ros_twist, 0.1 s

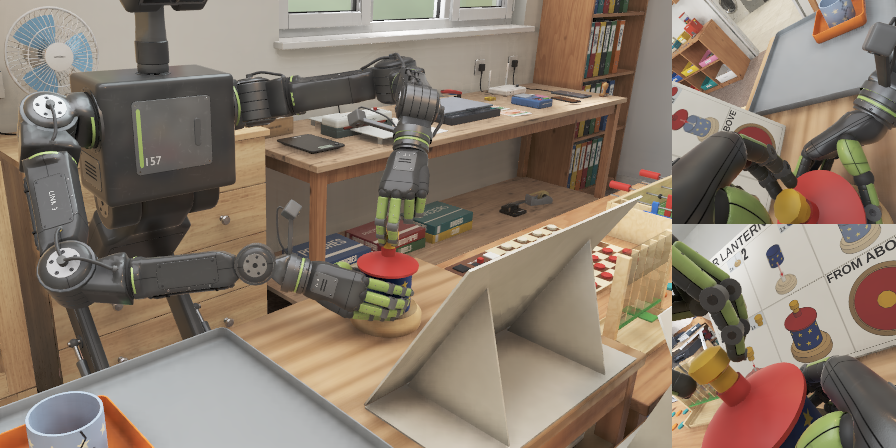R 562 158 871, 1 95 -32, 100 0 1, 89, tips 15 -5 125, 21 99 126, 4 99 125, -12 97 121, -26 94 107. L 564 165 964, 1 -1 -100, -61 79 -1, 32, tips 17 -23 124, 25 -71 126, 5 -69 125, -10 -43 56, -22 -41 51. Base. Camera 1316 -549 1373, -73 58 -36, 61 79 3

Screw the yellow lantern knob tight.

right_twist: {linear: {x: -0.006, y: -0.067, z: 0.009}, angular: {x: 0.00, y: 0.00, z: 0.00}}
right_gripper: {position: 0.096}
right_thumb: {thumb_x: 0.000, thumb_y: 0.000, thumb_z: 0.000}
right_index: {index_x: 0.001, index_y: 0.024, index_z: 0.001}
right_middle: {middle_x: 0.000, middle_y: 0.000, middle_z: 0.000}
right_ring: {ring_x: 0.000, ring_y: -0.010, ring_z: 0.001}
right_little: {little_x: 0.000, little_y: 0.000, little_z: 0.000}
left_twist: {linear: {x: 0.000, y: 0.000, z: 0.079}, angular: {x: 0.00, y: 0.00, z: 0.00}}
left_gripper: {position: 0.064}
left_thumb: {thumb_x: -0.003, thumb_y: -0.016, thumb_z: 0.000}
left_index: {index_x: -0.001, index_y: 0.014, index_z: 0.001}
left_middle: {middle_x: 0.010, middle_y: 0.012, middle_z: 0.001}
left_ring: {ring_x: 0.000, ring_y: 0.013, ring_z: 0.015}
left_little: {little_x: 0.000, little_y: 0.000, little_z: 0.000}
cmd_vel: {linear: {x: 0.000, y: 0.000}, angular: {z: 0.00}}
